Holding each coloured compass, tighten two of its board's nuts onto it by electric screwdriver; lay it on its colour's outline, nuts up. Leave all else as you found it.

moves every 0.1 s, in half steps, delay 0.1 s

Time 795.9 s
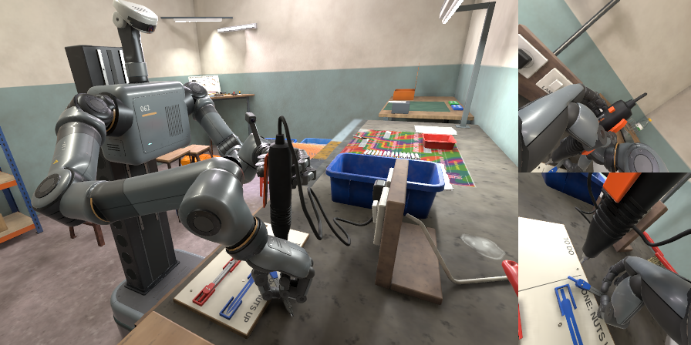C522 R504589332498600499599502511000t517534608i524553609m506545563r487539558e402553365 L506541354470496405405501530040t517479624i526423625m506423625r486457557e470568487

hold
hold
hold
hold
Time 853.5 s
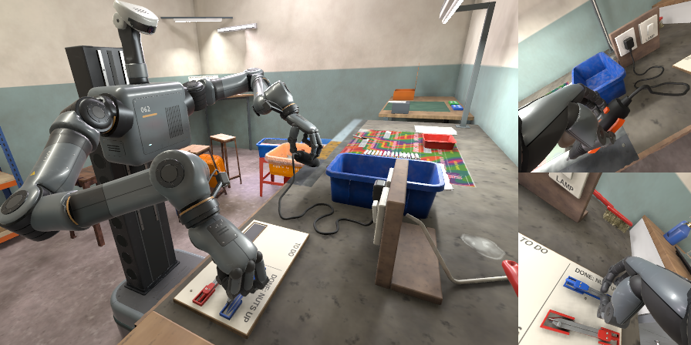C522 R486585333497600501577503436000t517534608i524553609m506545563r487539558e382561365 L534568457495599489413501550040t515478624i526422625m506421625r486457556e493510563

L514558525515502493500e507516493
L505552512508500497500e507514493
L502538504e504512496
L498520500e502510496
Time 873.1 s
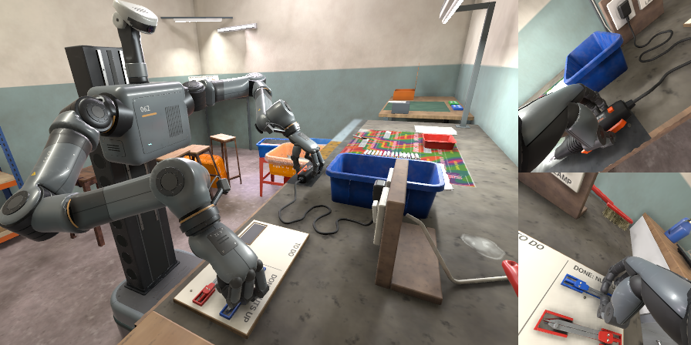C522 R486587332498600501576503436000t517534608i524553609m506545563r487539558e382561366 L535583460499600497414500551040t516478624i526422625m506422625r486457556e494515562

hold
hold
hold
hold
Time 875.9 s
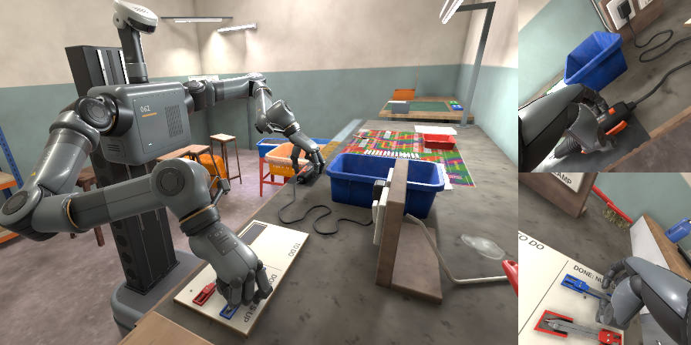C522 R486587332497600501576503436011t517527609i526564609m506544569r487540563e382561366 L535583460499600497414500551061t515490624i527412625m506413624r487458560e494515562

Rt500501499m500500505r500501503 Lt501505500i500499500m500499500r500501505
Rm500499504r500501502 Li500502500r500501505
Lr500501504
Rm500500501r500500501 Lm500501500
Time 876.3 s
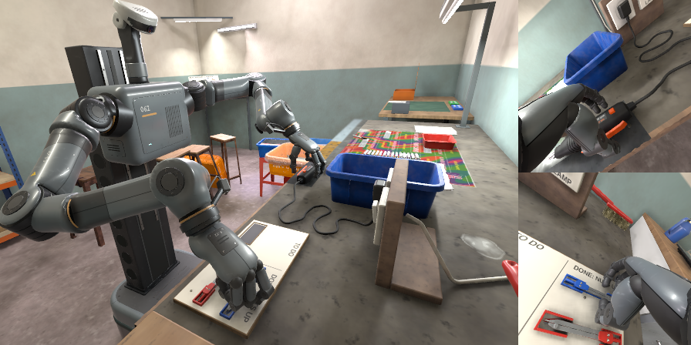C522 R486587332497600501576503436010t517527608i526565609m506543574r487540566e382561366 L535583460498600497414500551067t516495624i527412625m506411624r487459566e494515562

hold
hold
hold
R500496500
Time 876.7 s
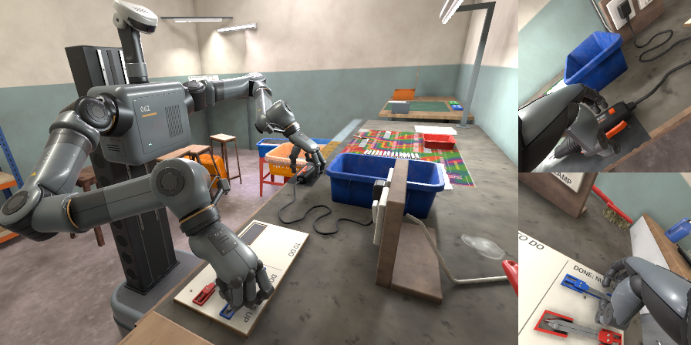C522 R486587332497600501576503436010t517527608i526565609m506544575r487540567e382561366 L535583460498600497414500551067t516495624i527412625m506412625r487460567e494515562

R500488500
R500472500
R500454500
R496434504 L500496500
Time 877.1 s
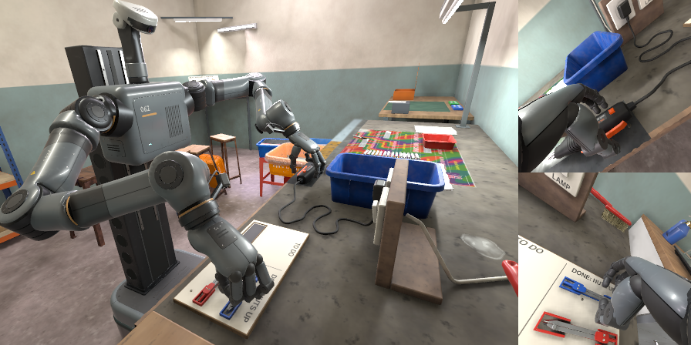C522 R486582332498600501576502436010t517527608i526565609m506544575r487540567e383560365 L535583460498600497414500551067t516495624i527412625m506412625r487460567e494515562

R489418509 L500488500
R480410518 L500474502
R467414529 L500456502
R461424533 L496436504
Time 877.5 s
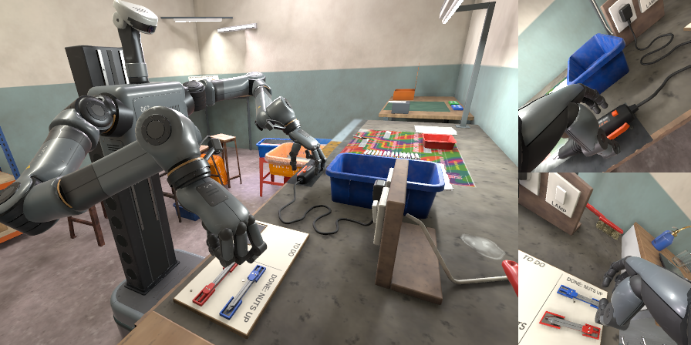C522 R482564336498600501576502435010t517527608i526565609m506544575r487540567e383555362 L535577461499600497414500550067t516495624i527412625m506412625r487460567e493513562

R463440531 L489418507
R470456525 L480410518
R478470518 L467414529
R487480511 L463426535
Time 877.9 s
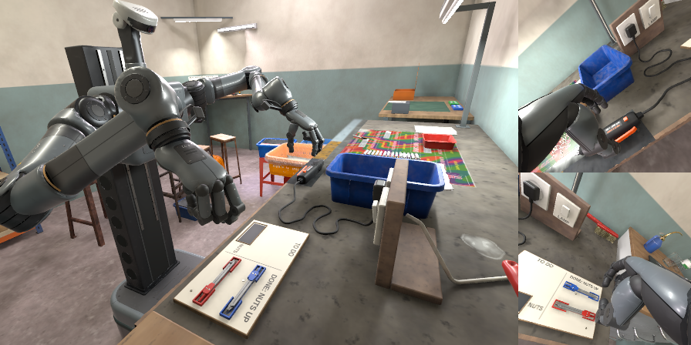C522 R475554341498600501576502436010t517527608i526565609m506544575r487540567e380552361 L531559464499600496414501551067t516495624i527412625m506412625r487460567e489506567

L465440533
L472454526
L480468518
R500500500 L489482511
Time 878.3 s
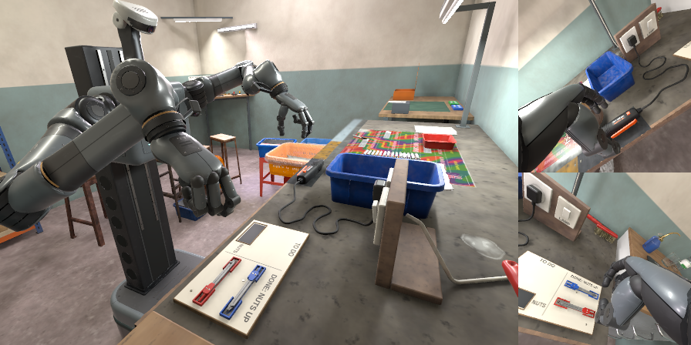C522 R475552342498600501576503435010t517527608i526565609m506544575r487540567e380552361 L525549470499600496414501551067t516495624i527412625m506412625r487460567e482501573

hold
L500498500
hold
hold
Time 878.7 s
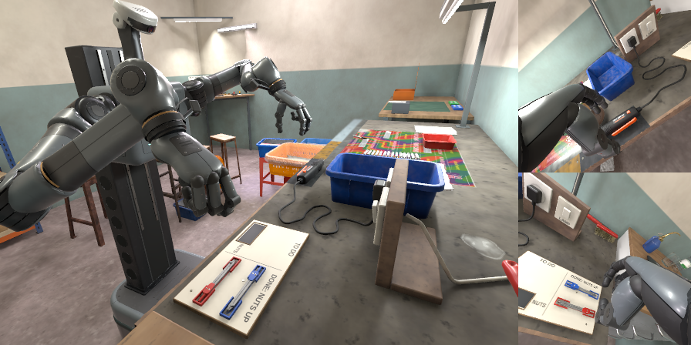C522 R475552342497600501576503435010t517527608i526565609m506544575r487540567e380552361 L524548470499600497414500551067t516495624i527412625m506412625r487460567e482501574

hold
hold
hold
hold
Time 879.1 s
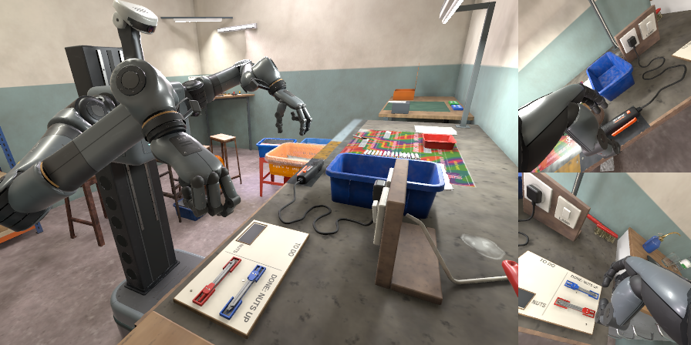C522 R475552342497600501576503435010t517527608i526565609m506544575r487540567e380552361 L524548470499600497414500551067t516495624i527412625m506412625r487460567e482501574

hold
hold
hold
hold
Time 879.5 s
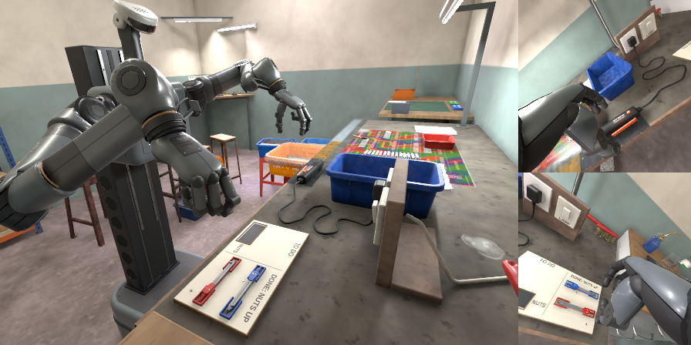C522 R475552342497600501576503435010t517527608i526565609m506544575r487540567e380552361 L524548470499600497414500551067t516495624i527412625m506412625r487460567e482501574

hold
hold
hold
hold
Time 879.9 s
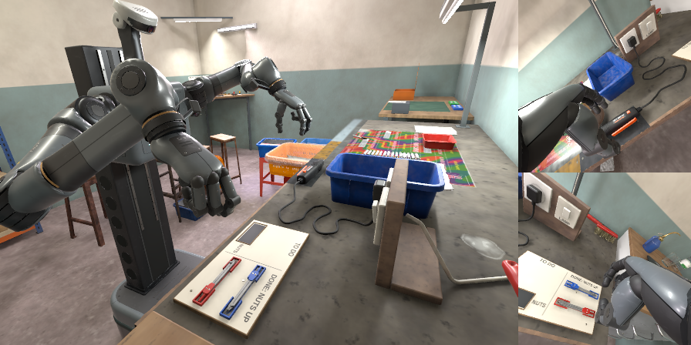C522 R475552342497600501576503435010t517527608i526565609m506544575r487540567e380552361 L524548470499600497414500551067t516495624i527412625m506412625r487460567e482501574

hold
hold
hold
hold
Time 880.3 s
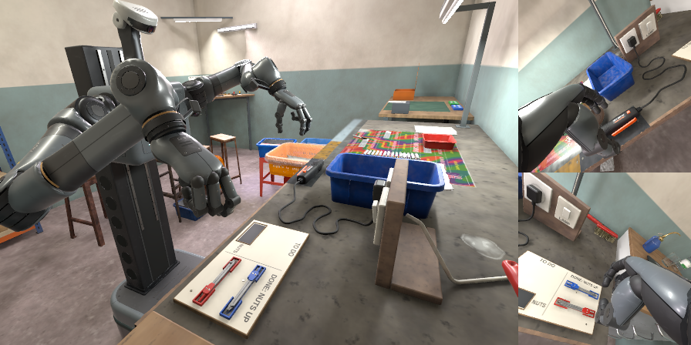C522 R475552342497600501576503435010t517527608i526565609m506544575r487540567e380552361 L524548470499600497414500551067t516495624i527412625m506412625r487460567e482501574

hold
hold
hold
hold
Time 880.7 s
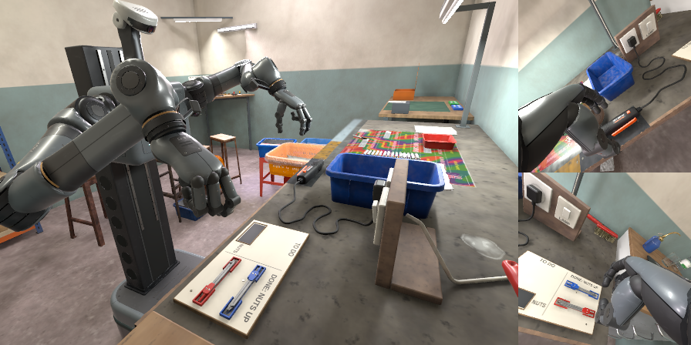C522 R475552342497600501576503435010t517527608i526565609m506544575r487540567e380552361 L524548470499600497414500551067t516495624i527412625m506412625r487460567e482501574

hold
hold
hold
hold
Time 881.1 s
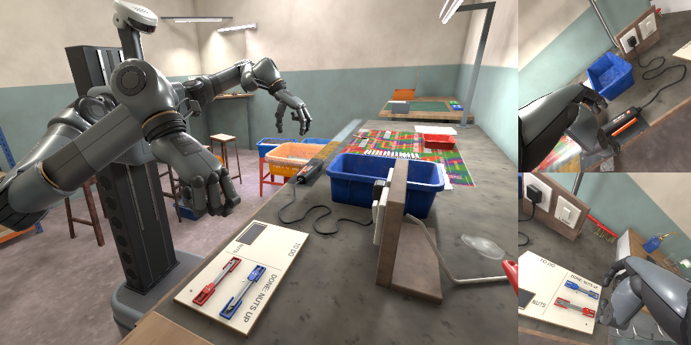C522 R475552342497600501576503435010t517527608i526565609m506544575r487540567e380552361 L524548470499600497414500551067t516495624i527412625m506412625r487460567e482501574

hold
hold
hold
hold
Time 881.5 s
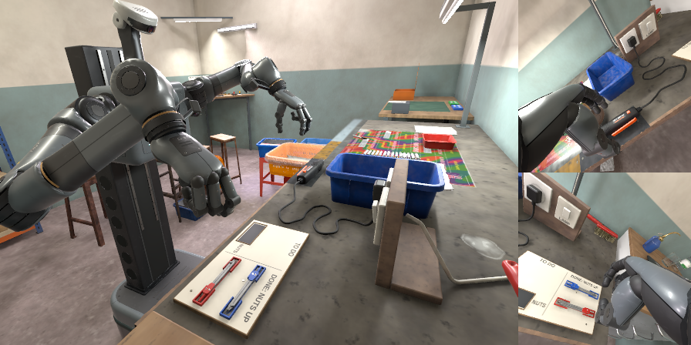C522 R475552342497600501576503435010t517527608i526565609m506544575r487540567e380552361 L524548470499600497414500551067t516495624i527412625m506412625r487460567e482501574

hold
hold
hold
hold
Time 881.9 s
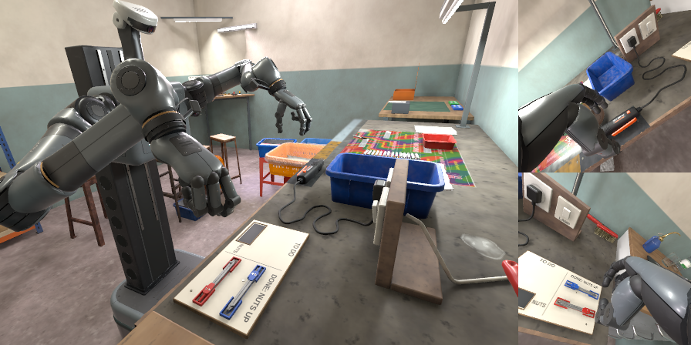C522 R475552342497600501576503435010t517527608i526565609m506544575r487540567e380552361 L524548470499600497414500551067t516495624i527412625m506412625r487460567e482501574

hold
hold
hold
hold
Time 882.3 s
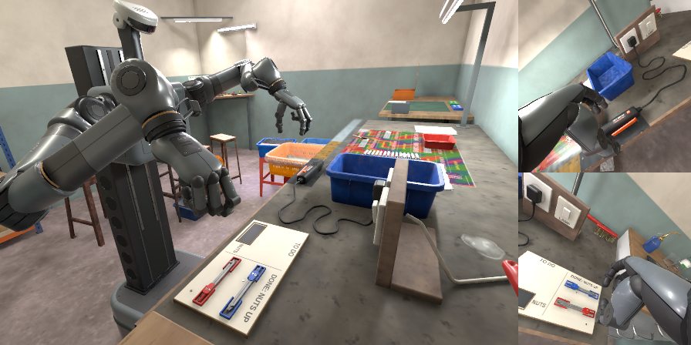C522 R475552342497600501576503435010t517527608i526565609m506544575r487540567e380552361 L524548470499600497414500551067t516495624i527412625m506412625r487460567e482501574

hold
hold
hold
hold
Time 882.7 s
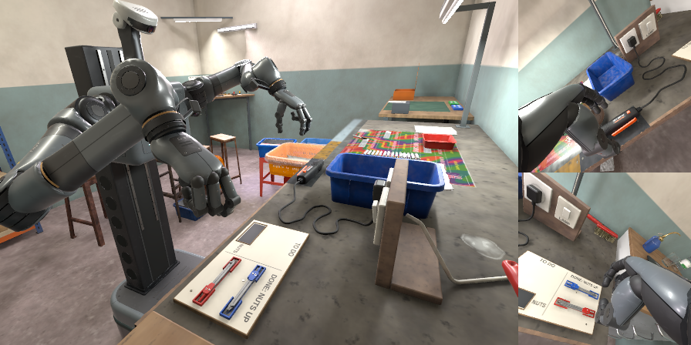C522 R475552342497600501576503435010t517527608i526565609m506544575r487540567e380552361 L524548470499600497414500551067t516495624i527412625m506412625r487460567e482501574

hold
hold
hold
hold
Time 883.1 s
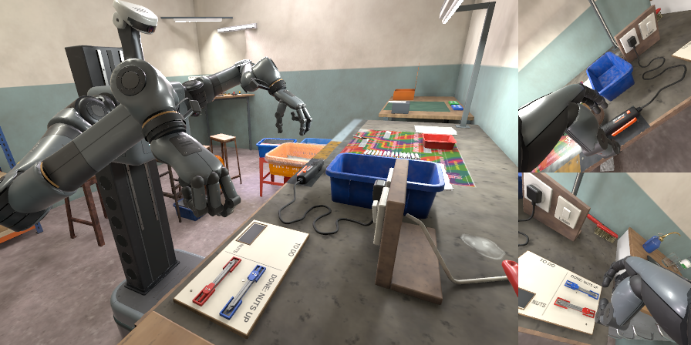C522 R475552342497600501576503435010t517527608i526565609m506544575r487540567e380552361 L524548470499600497414500551067t516495624i527412625m506412625r487460567e482501574

hold
hold
hold
hold
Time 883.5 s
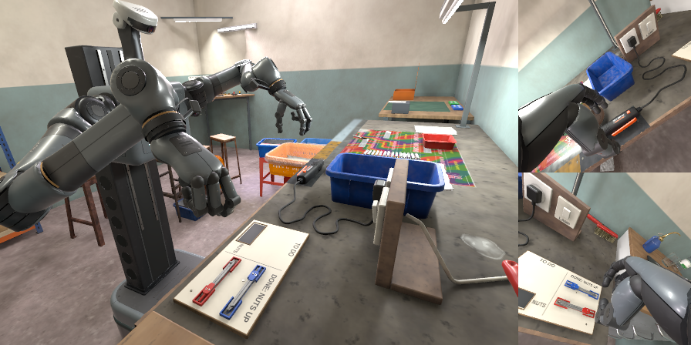C522 R475552342497600501576503435010t517527608i526565609m506544575r487540567e380552361 L524548470499600497414500551067t516495624i527412625m506412625r487460567e482501574

hold
hold
hold
hold
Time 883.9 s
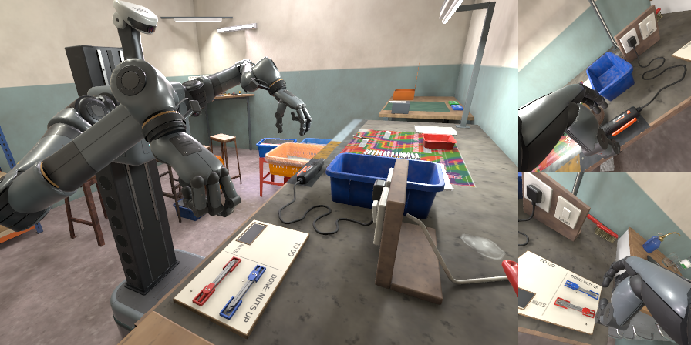C522 R475552342497600501576503435010t517527608i526565609m506544575r487540567e380552361 L524548470499600497414500551067t516495624i527412625m506412625r487460567e482501574

hold
hold
hold
hold
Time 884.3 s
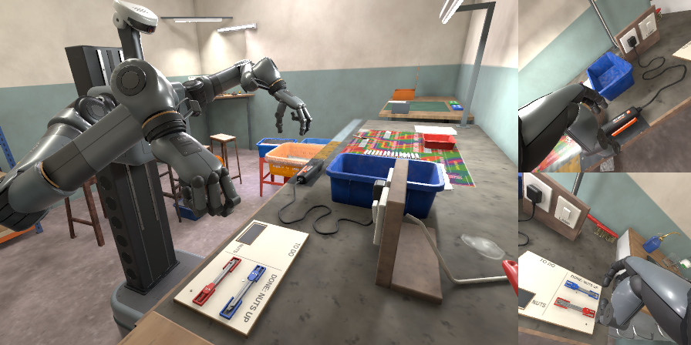C522 R475552342497600501576503435010t517527608i526565609m506544575r487540567e380552361 L524548470499600497414500551067t516495624i527412625m506412625r487460567e482501574

hold
hold
hold
hold
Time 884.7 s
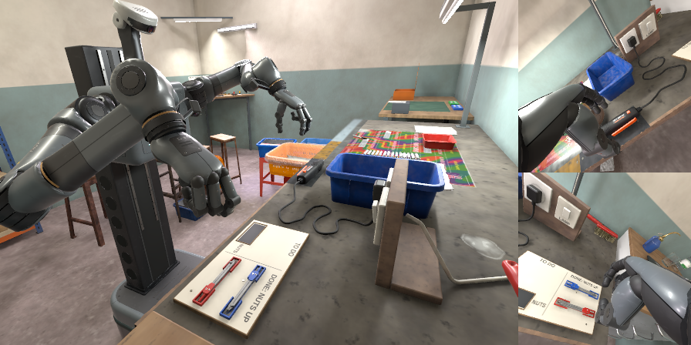C522 R475552342497600501576503435010t517527608i526565609m506544575r487540567e380552361 L524548470499600497414500551067t516495624i527412625m506412625r487460567e482501574

hold
hold
hold
hold
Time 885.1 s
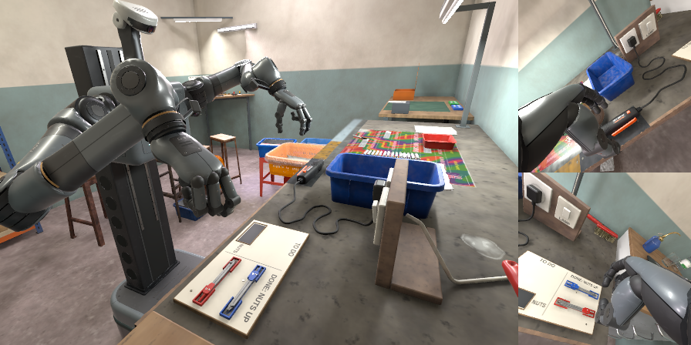C522 R475552342497600501576503435010t517527608i526565609m506544575r487540567e380552361 L524548470499600497414500551067t516495624i527412625m506412625r487460567e482501574

hold
hold
hold
hold
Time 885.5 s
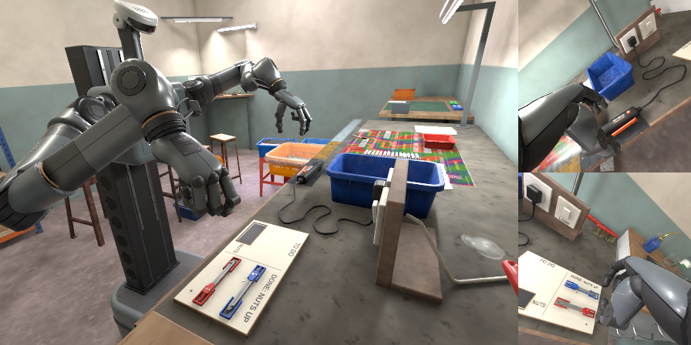C522 R475552342497600501576503435010t517527608i526565609m506544575r487540567e380552361 L524548470499600497414500551067t516495624i527412625m506412625r487460567e482501574

hold
hold
hold
hold
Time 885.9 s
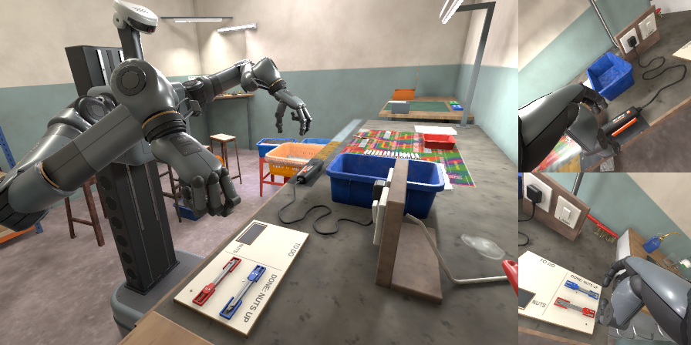C522 R475552342497600501576503435010t517527608i526565609m506544575r487540567e380552361 L524548470499600497414500551067t516495624i527412625m506412625r487460567e482501574

done
